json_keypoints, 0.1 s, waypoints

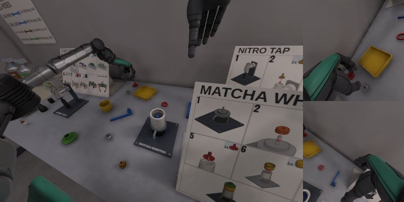R 513 45 1131, 0 0 -100, 100 0 0, 96, tips 15 -12 123, 21 106 124, 4 106 125, -13 107 122, -28 104 102. L 646 388 926, -1 -1 -100, -84 54 0, 30, tips 15 -24 124, 24 -70 125, 6 -69 125, -10 -40 65, -21 -39 59. Base. Head 22 27. Camera 192 34 1203, 69 33 -64, 36 -93 -9
{"right": {"points": [513.1, 44.8, 1250.9, 455.0, 44.7, 1130.9, 571.0, 44.7, 1130.9], "thumb": [14.9, -11.9, 123.1], "index": [21.1, 105.6, 124.2], "middle": [3.9, 106.2, 125.3], "ring": [-12.5, 106.7, 121.6], "little": [-28.2, 104.3, 102.2]}, "left": {"points": [646.7, 389.1, 1046.1, 624.7, 401.9, 926.1, 667.1, 374.8, 926.0], "thumb": [15.3, -24.1, 124.2], "index": [23.5, -69.5, 124.8], "middle": [6.3, -69.4, 124.8], "ring": [-9.8, -40.1, 65.4], "little": [-21.4, -39.0, 59.3]}, "base": [0.0, 0.0, 0.000], "head": [0.383, 0.470]}

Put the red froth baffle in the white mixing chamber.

{"right": {"points": [513.3, 44.6, 1250.7, 455.2, 44.6, 1130.8, 571.2, 44.6, 1130.7]}, "left": {"points": [660.8, 396.2, 1045.6, 640.6, 406.5, 925.5, 682.2, 385.6, 925.7], "thumb": [15.1, -23.2, 124.4], "index": [23.7, -69.9, 124.9], "middle": [6.3, -70.1, 125.2], "ring": [-9.8, -40.1, 66.7], "little": [-20.9, -39.6, 58.8]}, "base": [0.1, 0.7, 0.000], "head": [0.387, 0.468]}
